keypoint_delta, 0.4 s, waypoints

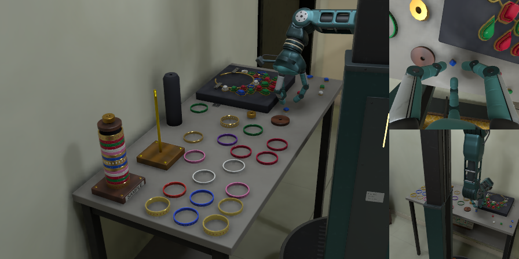R 265 690 1404, -1 100 0, 69 0 73, 36, tips 0 -26 152, 23 13 152, -22 13 153. Base. Camera 739, -2 49 87, 100 5 0

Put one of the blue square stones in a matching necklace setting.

R497529499510501511494501486t500507500i494497500m508495499 B500500500
